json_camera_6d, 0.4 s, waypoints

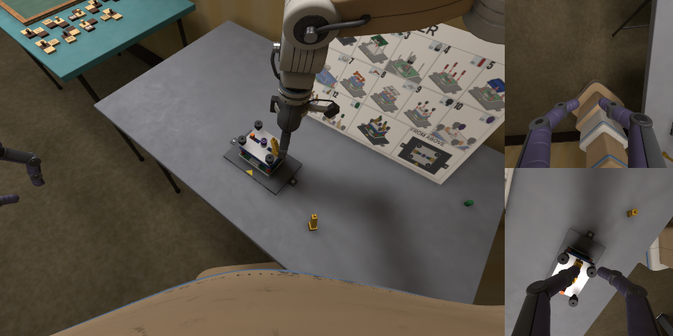R 75 -54 561, 0 53 85, -23 82 -52, 26, tips 0 -22 146, 0 21 146. L -420 38 439, 0 50 87, 67 -64 37, 29, tips 0 23 146, 0 -22 146. Base. Head -5 60. Camera 619, 0 -50 -87
{"right": {"position": [0.075, -0.054, 0.561], "rotation": [0.973, 0.197, -0.119, -0.230, 0.824, -0.518], "gripper": 0.026, "thumb": [0.000, -0.022, 0.146], "index": [0.000, 0.021, 0.146]}, "left": {"position": [-0.420, 0.038, 0.439], "rotation": [-0.738, -0.586, 0.333, 0.674, -0.640, 0.368], "gripper": 0.029, "thumb": [0.000, 0.023, 0.146], "index": [0.000, -0.022, 0.146]}, "base": [0.000, 0.000, 0.000], "head": [-0.085, 1.046]}

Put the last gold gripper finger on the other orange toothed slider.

{"right": {"position": [0.099, -0.008, 0.555], "rotation": [0.945, -0.286, 0.158, 0.326, 0.806, -0.494], "gripper": 0.026, "thumb": [0.000, -0.022, 0.146], "index": [0.000, 0.021, 0.147]}, "left": {"position": [-0.420, 0.038, 0.439], "rotation": [-0.738, -0.587, 0.332, 0.674, -0.639, 0.369], "gripper": 0.029, "thumb": [0.000, 0.023, 0.146], "index": [0.000, -0.022, 0.146]}, "base": [0.000, 0.000, 0.000], "head": [-0.085, 1.046]}
